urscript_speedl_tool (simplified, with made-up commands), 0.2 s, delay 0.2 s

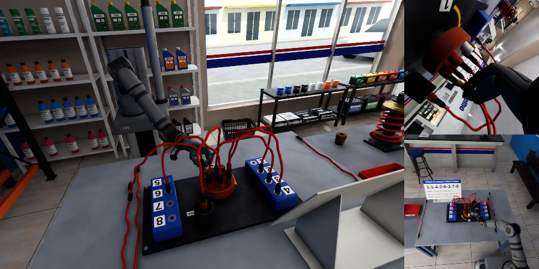R -19 390 508, 16 10 -98, 99 0 16, 10, tips 12 27 104, 17 50 105, 4 50 105. Base. Camera 531, -2 48 88, 100 5 0

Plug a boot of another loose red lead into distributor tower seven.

speedl(in_tool([0.061, 0.001, 0.006, 0.01, -0.19, -0.07]), a=5)
rq_move(255)
set_thumb([0.000, 0.000, 0.000])
set_index([0.000, 0.000, 0.000])
set_middle([0.000, 0.000, 0.000])
set_base([0.000, 0.000, 0.00])
